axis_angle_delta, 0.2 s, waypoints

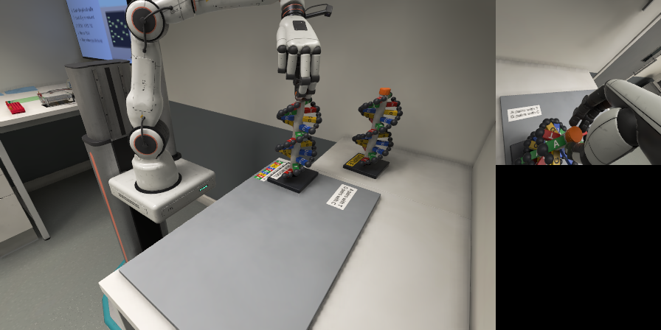R 501 231 1204, -2 -1 -100, 66 -75 0, 28, tips 21 41 177, 34 91 178, 9 91 177, -14 60 80, -31 59 72. Base. Camera 819 -453 1373, -52 70 -48, 80 59 -1

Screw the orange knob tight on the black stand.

position: -0.1 0.0 0.1; rotation: 0.03 -0.03 1.00 20.0; gripper: 3.5; thumb: -0.1 -0.3 0.0; index: 0.0 0.3 0.0; middle: 0.0 0.3 0.0; ring: 0.0 -0.1 0.2; little: 0.0 -0.1 0.2
base: 0.0 0.0 0.0
